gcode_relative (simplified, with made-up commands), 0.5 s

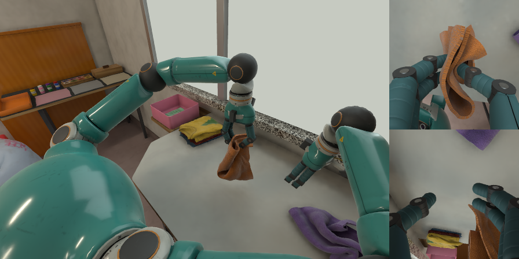R 581 -263 134, 7 33 -94, -99 -9 -10, 49, tips 0 -33 145, 12 32 146, -12 33 146. L 490 -106 210, 0 0 -100, 15 -99 0, 4, tips 0 10 144, 12 -11 146, -12 -11 145. Base. Camera 105 -405 598, 50 66 -56, 77 -64 -8

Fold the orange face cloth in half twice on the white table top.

T1 G91 G1 X0.0 Y0.0 Z0.0 A0.0 B0.0 C0.0 S49.2
T2 G91 G1 X-5.5 Y-27.2 Z-11.6 A0.0 B-0.4 C-7.6 S0.5
